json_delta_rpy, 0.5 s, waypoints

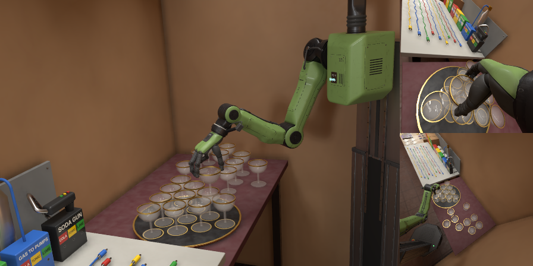R 584 -144 216, 0 2 -100, 100 0 0, 87, tips 14 -4 124, 24 97 126, 6 99 125, -10 43 57. Base. Camera 1130 1192 774, -35 -90 -28, -92 38 -8

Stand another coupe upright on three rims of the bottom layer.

{"arm": {"position": {"x": -0.2, "y": -0.2, "z": 35.2}, "grip": 0.97, "thumb": {"thumb_x": 0.6, "thumb_y": -3.6, "thumb_z": 0.0}, "index": {"index_x": -0.9, "index_y": 4.1, "index_z": 0.0}, "middle": {"middle_x": 0.0, "middle_y": 3.1, "middle_z": 0.0}, "ring": {"ring_x": 0.1, "ring_y": -2.6, "ring_z": 8.7}}}
